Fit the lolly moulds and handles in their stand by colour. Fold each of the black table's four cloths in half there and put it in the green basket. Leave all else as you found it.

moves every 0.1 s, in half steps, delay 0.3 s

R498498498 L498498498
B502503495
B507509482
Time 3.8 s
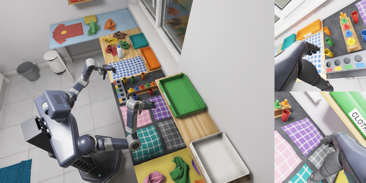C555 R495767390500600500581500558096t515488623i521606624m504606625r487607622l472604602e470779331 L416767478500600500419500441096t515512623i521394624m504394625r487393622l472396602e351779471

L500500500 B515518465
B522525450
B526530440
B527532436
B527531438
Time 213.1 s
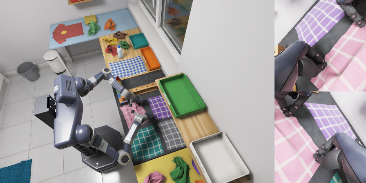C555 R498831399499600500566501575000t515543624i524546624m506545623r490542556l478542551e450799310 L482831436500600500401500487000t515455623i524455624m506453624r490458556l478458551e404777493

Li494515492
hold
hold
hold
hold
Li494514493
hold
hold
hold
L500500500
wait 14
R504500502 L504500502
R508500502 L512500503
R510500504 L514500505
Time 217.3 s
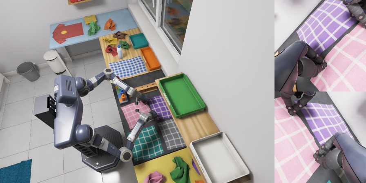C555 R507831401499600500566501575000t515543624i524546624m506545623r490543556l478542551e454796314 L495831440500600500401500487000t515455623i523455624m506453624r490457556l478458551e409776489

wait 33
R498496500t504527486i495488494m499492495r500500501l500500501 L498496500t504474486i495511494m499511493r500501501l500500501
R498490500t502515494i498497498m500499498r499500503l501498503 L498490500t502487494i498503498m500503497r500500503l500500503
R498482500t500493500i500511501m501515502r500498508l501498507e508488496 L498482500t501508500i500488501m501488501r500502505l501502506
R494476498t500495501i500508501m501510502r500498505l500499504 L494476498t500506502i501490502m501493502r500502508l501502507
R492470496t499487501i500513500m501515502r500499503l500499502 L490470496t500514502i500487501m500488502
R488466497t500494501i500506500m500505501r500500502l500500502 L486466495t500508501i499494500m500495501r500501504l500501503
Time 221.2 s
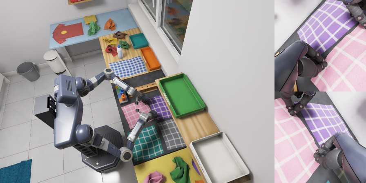C555 R507830401499600500566500575000t515543623i524548625m506547623r490543558l478541553e454796314 L495830440500600500401500487000t515455623i525453624m506451624r490457558l478458553e409776490

R475474489500506498500t500488501i500512500m500511501 L470474495500498500500t500513500i499489500m500488500r500500502e493484510
R463484482502514498500t500497500i500504500m499503500r500500502 L452484492500494500500t500502500i499498500m500498500
R453492478502518500500t500489500i500510500m500510500r500500502l500500501 L439492491500492500500t500509500i500491500m500491500r500500501
R451498478500518500500t500498500i500502500m500502500 L437498489500492500500t500503500i500497500m500498500
R451500478498518500500t500490500i500509500m500509500r500499501 L437500491500492500500t500511500i500489500m500489500e479508511
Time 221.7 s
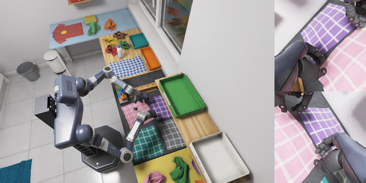C555 R502823399501600501569499572021t515529625i524565625m507565625r490541564l478540558e454794310 L488823439500600500401500485020t515470624i524436626m507435625r490459565l479461559e407772493

R453500478500518500500t500497500i500502500m500502500l501499501 L435502491500492500500t500502500i500498500m500498500e477506513
R453500480500516500500t500489500i500510500m500510500e481514487 L435502489500492500500t500509500i500491500m500491500e481506511
R455504480500516500500t500498500i500502500m500502500e483514489 L441502491500494500500t500502500i500498500m500498500e482508507
R469514485500512500500t500490500i500510500m500510500 L462512494500496500500t500511500i500490500m500490500e488510503
R486520493t500485500i500515500m500515500 L480520495t500516500i500484500m500484500
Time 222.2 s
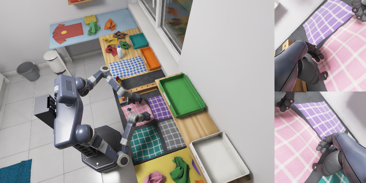C555 R491823394501600501580498560035t515522625i524572625m506572625r490540566l479539559e448799307 L473823437501600500402501478034t515477624i524429626m507429626r490460566l479461559e401774496

R496514498t500480500i500520500m500519500 L492516498t500521500i500480500m500480500
R498506500498500500500i500514500
hold
L498498498
L498500498
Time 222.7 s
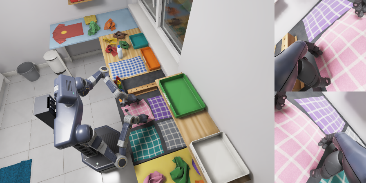C555 R485826391501600501584498555075t515502625i524593626m507592626r490540566l479539560e444803304 L466826436502600500403501476074t515498625i524408626m507408626r490460566l479461559e397777497

R496508500 L500508500
R494518502 L500518500
R494520502 L498520500
R496516502 L498516500
R498512500 L498512500
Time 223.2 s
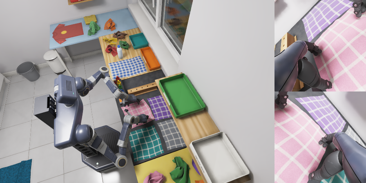C555 R485827391501600500584499555083t515497625i524596626m507596625r490540566l479539560e444803305 L466827436501600500403501476083t515503624i524405626m507404626r490460566l479461559e397777497

R498510500 L498510498
hold
hold
Rt501501500
hold
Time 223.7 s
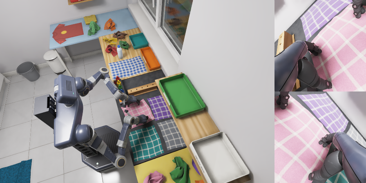C555 R484831392501600500584499555083t514497625i524596626m507596625r490540566l479539560e442805305 L466831436502600500403501476083t514503624i524405626m507404626r490460566l479461559e397780496

Rt501503500i500497500m500496500 Lt501496500i500503500m500504500
Rt501505500i500496500m500495500 Lt501495500i500504500m500505500
Ri500496500
Rt500506500i500496500m500495500 Lt500494500i500504500m500505500
Rt500506500i500496500m500495500 Lt500494500i500504500m500505500
Rt500507500i500496500m500495500 Lt500494500i500504500m500505500
Rt500507500i500496500m500495500 Lt500493500i500504500m500505500
Rt500507501i500496500m500495500 Lt500493500i500504500m500505500
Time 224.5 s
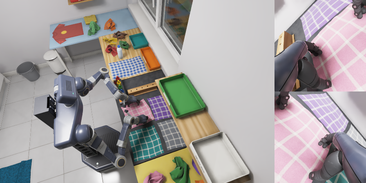C555 R484831392501600500584499555076t515500624i524591626m506591625r490540566l479539560e442805305 L466831436501600500403501476076t515500624i524410626m506407625r490460566l479461559e397780496

Rt501507501i500496500m500495500 Li500504500m500505500
Ri500496500m500495500 Lt500493501i500504500m500505500
Ri500495500m500495500 Lt500493501i500504500m500505500
Rt500505500m500495500 Li500505500m500505500
Ri500495500m500495500 Lt501495500i500505500m500505500
